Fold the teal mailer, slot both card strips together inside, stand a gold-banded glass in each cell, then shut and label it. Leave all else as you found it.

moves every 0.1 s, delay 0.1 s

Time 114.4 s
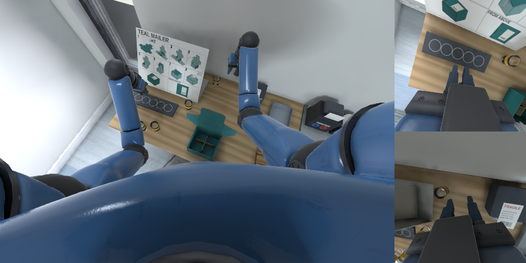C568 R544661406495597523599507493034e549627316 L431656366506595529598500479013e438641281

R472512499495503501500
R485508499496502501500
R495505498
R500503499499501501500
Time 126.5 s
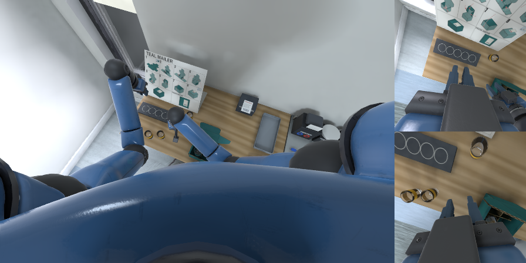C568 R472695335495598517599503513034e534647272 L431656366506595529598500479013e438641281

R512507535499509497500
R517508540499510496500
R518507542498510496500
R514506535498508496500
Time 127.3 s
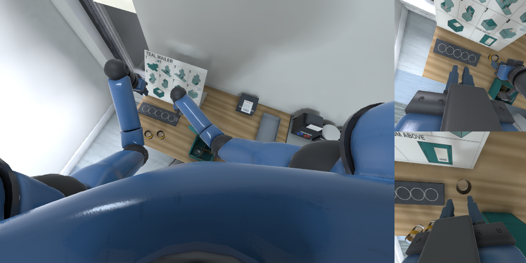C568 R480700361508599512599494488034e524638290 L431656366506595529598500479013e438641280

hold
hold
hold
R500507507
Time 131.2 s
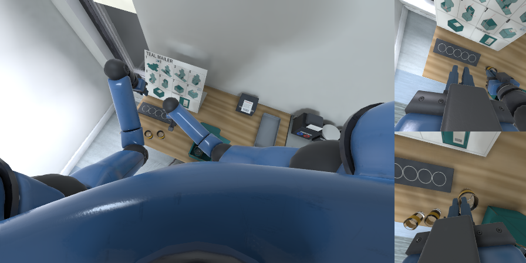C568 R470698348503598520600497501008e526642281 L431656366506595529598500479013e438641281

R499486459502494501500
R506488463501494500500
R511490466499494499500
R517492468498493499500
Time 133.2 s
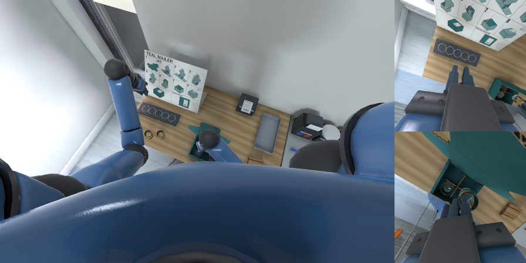C568 R511689306502599515592492538008e566647242 L431656366506595529598500479013e438641281

R503515508
R501524503
R500533500
R501537499
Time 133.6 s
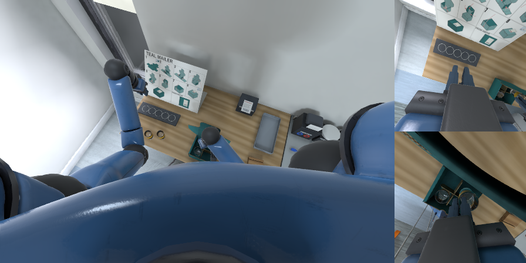C568 R513698311501599515592493539008e564647241 L431656366506595529598500479013e438641281

R501535500
R500525500
R500513500501500501507
R500504500
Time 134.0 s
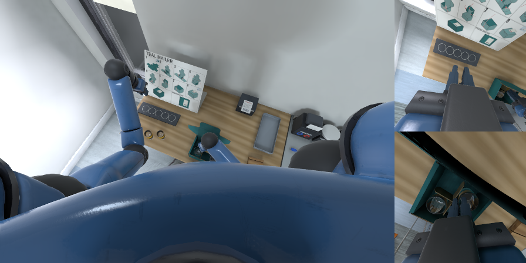C568 R513713311502599515592493539008e564647241 L431655366506595529598500479013e438641281

hold
hold
hold
hold
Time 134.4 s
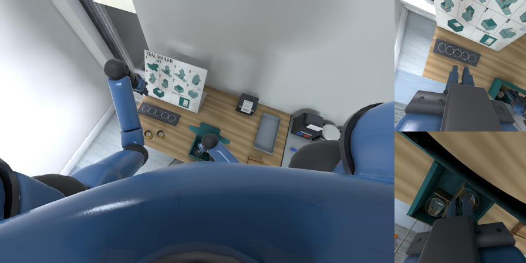C568 R513714311501599516592493539015e564647241 L431655366506595529598500479013e438641281

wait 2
R500485499
R499471497
R494468486
R489471475500501500518
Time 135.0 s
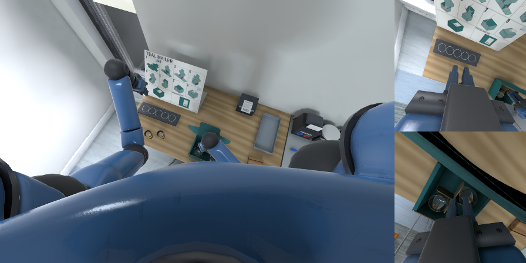C568 R513707310501599516592493539015e565647240 L431656366506595529598500479013e438641281

R487474480500503501500
R487475492500505502500
R483475500501507503500
R478475505501507503500 L500500500500500500520
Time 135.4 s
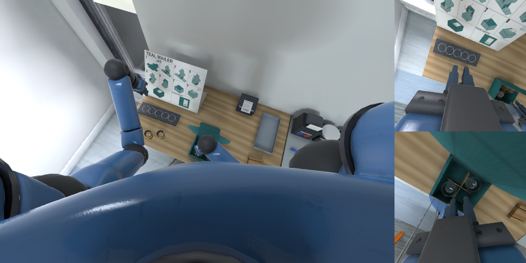C568 R508695303500599517594494535025e568647242 L431655366506595529598500479013e438641281

R475476511501506502500 L499499499499501500500
R475477518501506502500 L498500497
R476479525501506502500 L495510492499502500500
R479481530501506502500 L492521485498503501500
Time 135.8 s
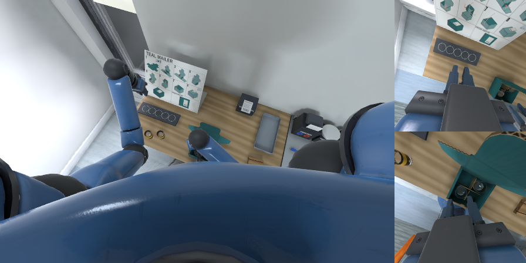C568 R497684307498598519597497525033e559649250 L430655365507596529598500479016e438641281

R483483535501505502500 L490530481498503501500
R488485539502505502500 L490535478498503500500
R494487540502505502500 L490537476498503500500
R500489538502504501500 L490536475499503501500
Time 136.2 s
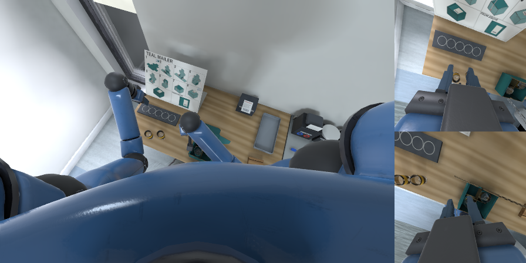C568 R489677323497598521599500517033e546649261 L426668357507596525597499474033e438644271

R507490536503503501500 L490536474499503501500
R513491533503502501500 L490535473498502501500
R519492528503501500500 L490533471497502500500
R524493524504501500500 L489530469497503500500
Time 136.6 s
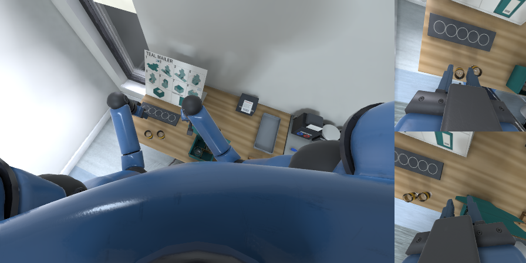C568 R492672339496597524599501512033e541648269 L422684346507597523595500470033e439648258

R529492520504502500500 L489526469496504499500
R535492515503502500500 L490521470495504499500
R542491509503502500500 L492515479495503499500
R547490504503502499500 L495510488496503499500
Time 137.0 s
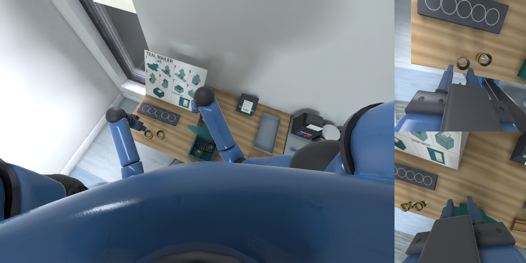C568 R505669349496596529600501510033e543648270 L417696332510598516594496465033e441649249

R550491499503501499500 L498507495497502499500
R551491495503501500500 L499507498497501500500
R551490491502502500500
R550490488502502499500
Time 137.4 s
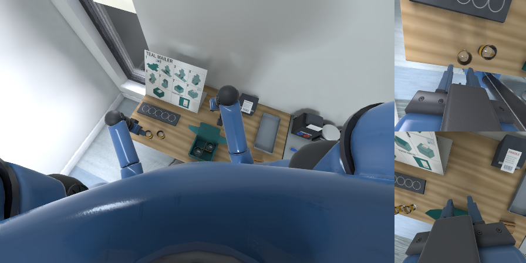C568 R526665349496594533600501508033e549649263 L416700329512599511592493462033e441649249

R549491485502501499500
R549491484502501499500 L500500500
R549490484502501499500
R545491484502501500500
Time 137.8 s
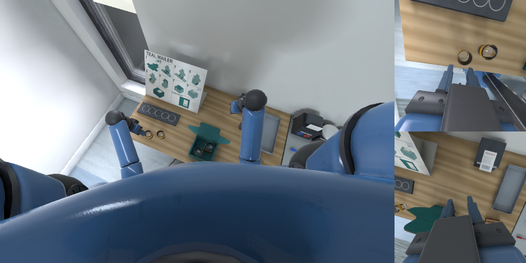C568 R549661343497593536600501506033e551650255 L416701329512599510592493462033e441649250

R528495490
R509499497
hold
hold
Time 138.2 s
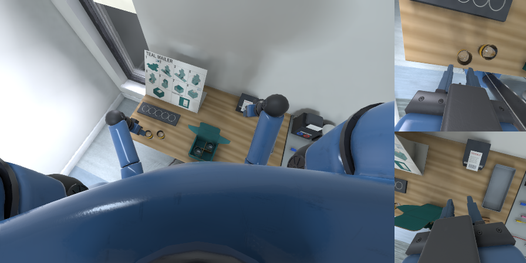C568 R561658339497592538600501505033e550649252 L415701329511599510592493462033e440649250

hold
hold
L501507506
L502514512
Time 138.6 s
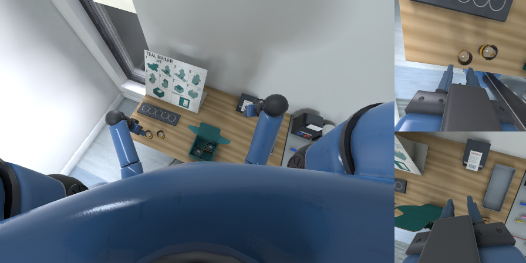C568 R561658339498593538600500505033e550649252 L416701329512599510592493462033e441649250

L502516512
L502515509
R500499500 L501516505
L500517501
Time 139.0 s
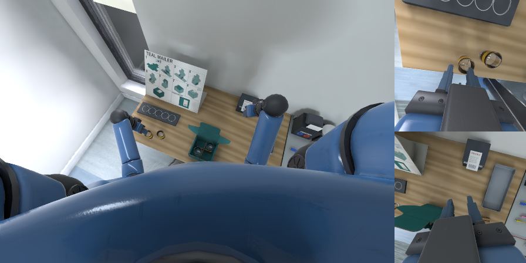C568 R561658339498593538600500505033e550649252 L416707333512599510592493462033e439649253

L500515500
L500511500
L500505500500501500500
L500501500
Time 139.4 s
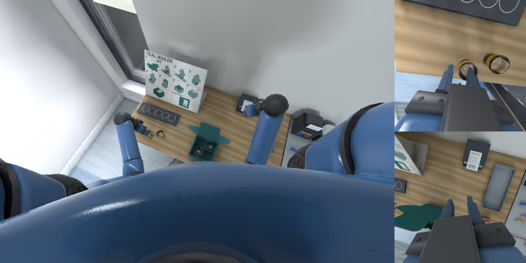C568 R561658339498593538600500505033e550649252 L416714334512599510592493462033e439649254

hold
L500500500500500500495
hold
hold
L500499500500500500495
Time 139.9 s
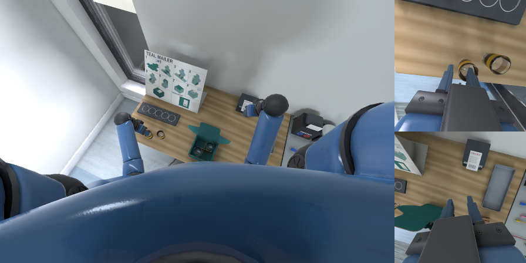C568 R561658339498593538600500505033e550649252 L416715334512599510592493461028e439649254

hold
L500500500500500500495
hold
L500500500500500500495
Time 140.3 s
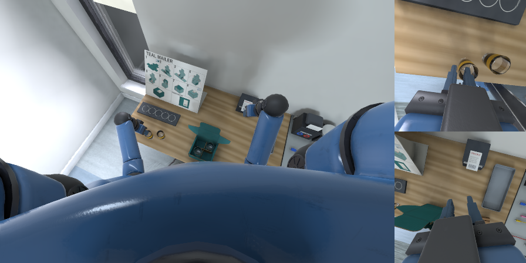C568 R561658339498593538600500505033e550649252 L416714334512599510592493461018e439649254

hold
L500499500500500500496
hold
L500500500500500500497
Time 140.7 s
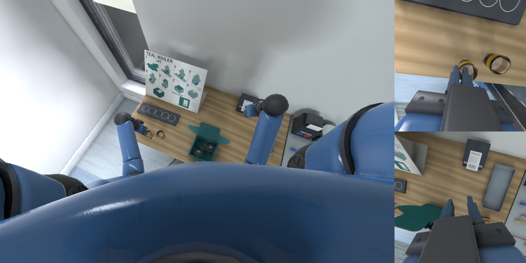C568 R561658339498593538600500505033e550650252 L416714334512599510592493461010e439649254

hold
hold
hold
hold
L500491496500503500500
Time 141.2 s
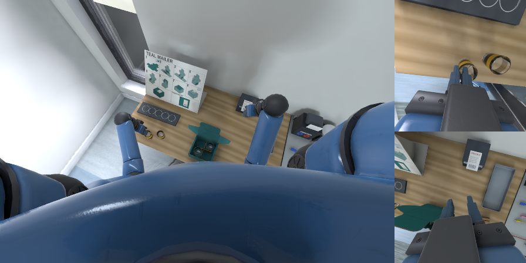C568 R561658339498593538600500505033e550649252 L416714334512599510592493461009e439649254

L500483492500507500500
L501481487500509500500
L505483482500509500500
L511484479500509500500
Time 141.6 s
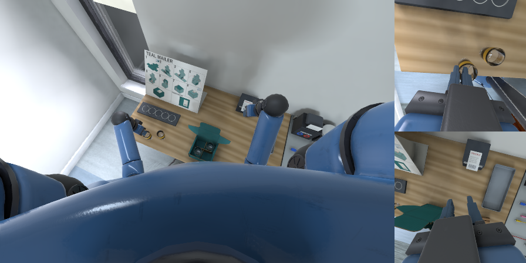C568 R561658339498593538600500505033e550649252 L417709331512599509588493453009e440649251

L517485478500509499500
L526485478500509499500
L534484479500509500500
L540484481500509500500
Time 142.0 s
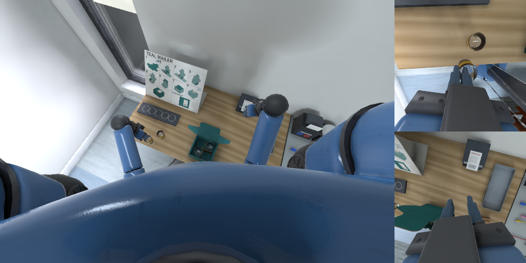C568 R561658339498593538600500505033e550650252 L424702321514599507581493442009e444650242

L544485483500508500500
L546486486500508499500
L548487489500508499500
L549488491500508499500
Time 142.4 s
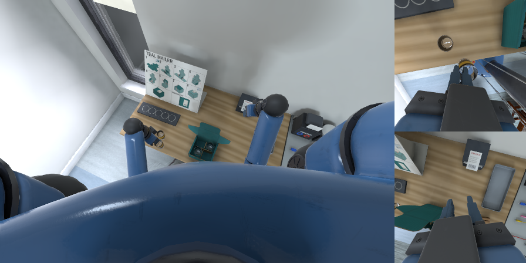C568 R561658339498593538600500505033e550649252 L443695314514599506572494431009e445649232

L549489492499509499500
L549490493499508499500
L550491494500508499500
L551493494500508500500
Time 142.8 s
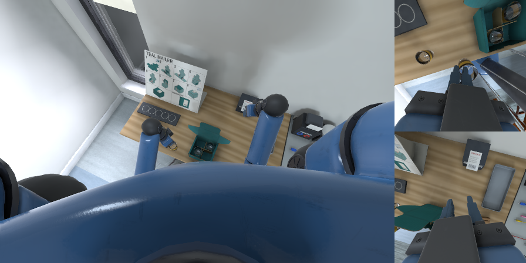C568 R561658339498593538600500505033e550649252 L465690310515599504563493423009e442649231

L551494494500508500500
L551495494500509499500
L551497494499509499500
L551500493499509499500
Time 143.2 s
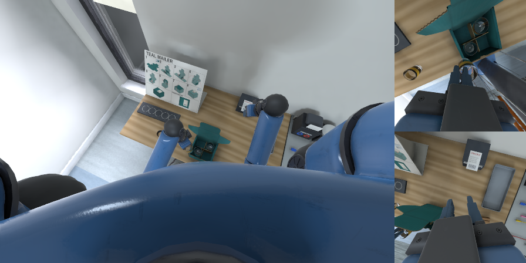C568 R561658339498593538600500505033e550649252 L487687307515599502552494415009e442649238

L549501493500509499500
L538501494500508499500
L525500496500505499500
L513500498
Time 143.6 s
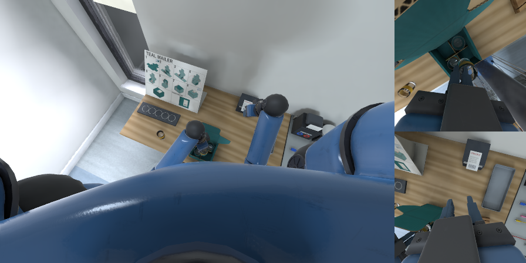C568 R561658339498593538600500505033e550649252 L507688304515599500541493409009e447649246

hold
hold
hold
L501515501
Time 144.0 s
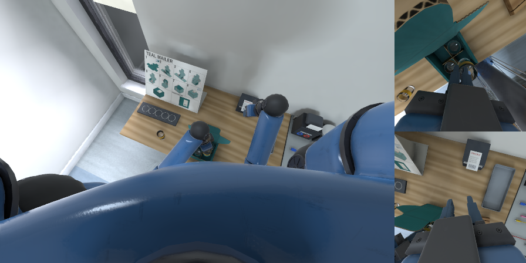C568 R561658339498593538600500505033e550649252 L510688304516599499539493408009e449649247

L502530501499501500500
L501535500
L500534500
L499535499
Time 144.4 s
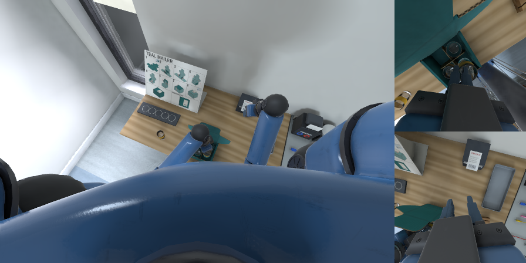C568 R561658339498593538600500505033e550650252 L511699304515599498538492408009e448649246

L499533499
L500523500
L501511500501500500506
L500504500
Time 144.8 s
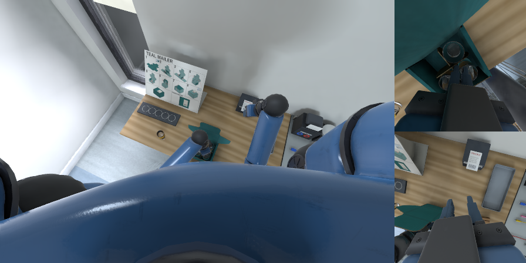C568 R561658339498593538600500505033e550650252 L510713304515599498538492408009e448649246

hold
hold
hold
hold
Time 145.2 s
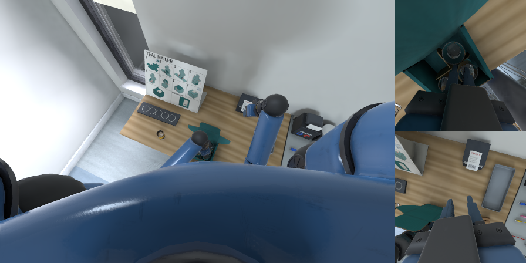C568 R561658339498593538600500505033e550649252 L510714304515599499538493408015e448649246

L500485500
L500472500500499500519
L497475501500496500500
L492485503501493501500
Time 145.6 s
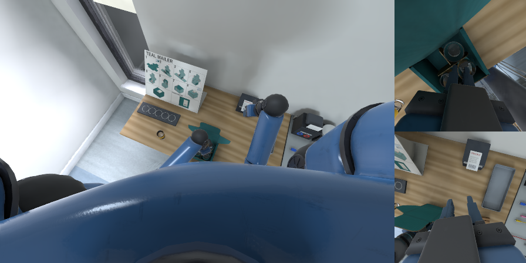C568 R561658339498593538600500505033e550649252 L510708304516599499539493408015e447649245

L481491507501490501500
L470494510501488501500
L461496513502487501500
L454498515502487502500
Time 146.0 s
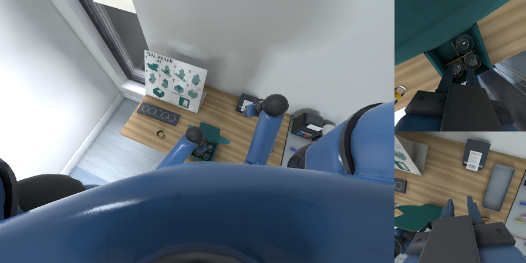C568 R561658339498593538600501505033e550650252 L502703307514599503552495415034e444650243

L451498515502488502500
L451498515502489502500
L451498516502489502500
L451496516502488502500
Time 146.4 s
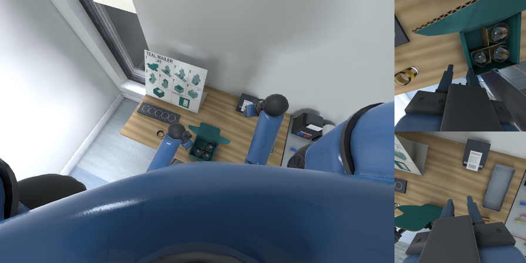C568 R561658339498593538600501505033e550649252 L481702313511599508567498426034e442649236

L451495516502487503500
L451495516502487503500
L452496515501486503500
L455497514501485503500
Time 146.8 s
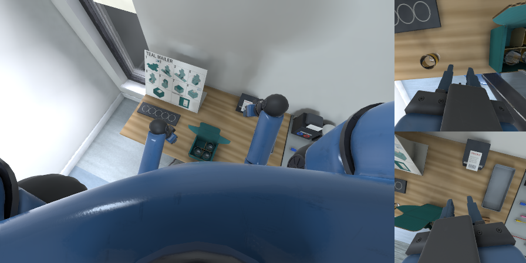C568 R561658339498593538600501505033e550649252 L459700320507599512580502440034e443649234

L466501511502487503500
L479504507502489502500
L490504504501492502500
L496503502500495501500
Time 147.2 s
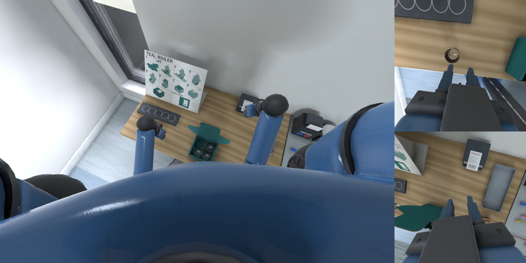C568 R561658339498593538600500505033e550650252 L444700325501599515590505457034e444649236

L499502500
hold
hold
hold
hold
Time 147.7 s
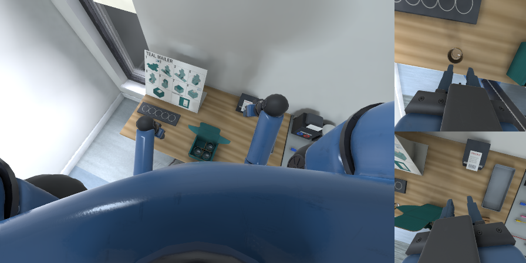C568 R561658339498593538600500505033e550649252 L443701325500599515592506461034e444649237

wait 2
L503507506
L505514512
L504515512501500501500
L503515509
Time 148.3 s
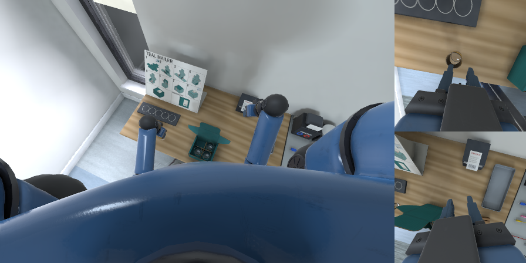C568 R561658339498593538600500505033e550650252 L444705328499599515592506461034e444650239

L502517504
L501517502
L500514501
L500511500
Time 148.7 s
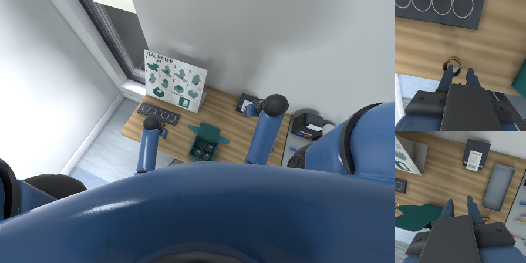C568 R561658339498593538600500505033e550650252 L445712330499599515592507461034e444650241

hold
L500501500
hold
L500500499500500500495
hold
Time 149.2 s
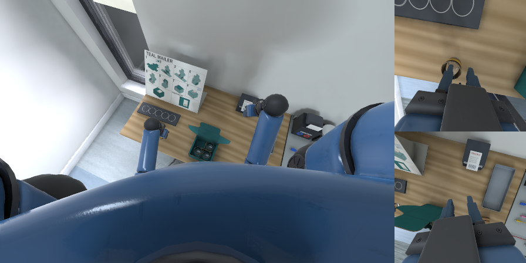C568 R561658339498593538600500505033e550649252 L445714330499599516592507461034e444650241

hold
hold
L500499501500500500495
hold
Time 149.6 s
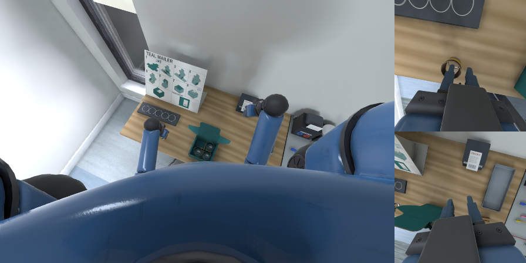C568 R561658339498593538600500505033e550649252 L445715330499599516592507461029e444650241

L500500500500500500495
hold
L500500499500500500495
hold
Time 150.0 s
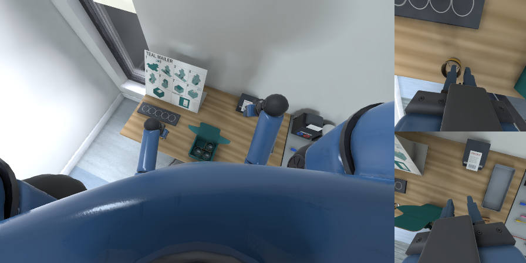C568 R561658339498593538600500505033e550649252 L445714330499599516592507461020e444650241

L500500500500500500495
hold
L500499500500500500497
hold
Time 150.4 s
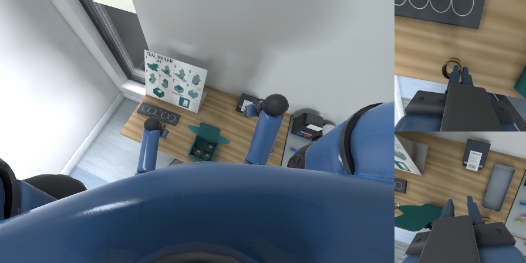C568 R561658339498593538600500505033e550649252 L445715330499599516592507461009e444650241

hold
L500500500
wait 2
L503492499500502500500
L508485497500505500500
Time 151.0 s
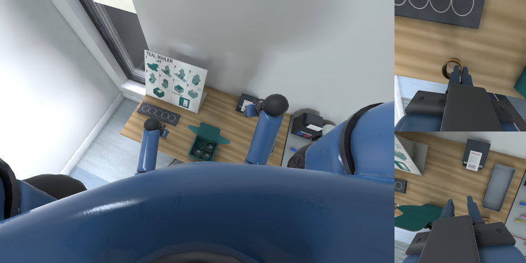C568 R561658339498593538600500505033e550649252 L445715330499599516592507461008e444650241

L517482493500507500500
L526481490500508500500
L533481487500509500500
L537482485500510500500
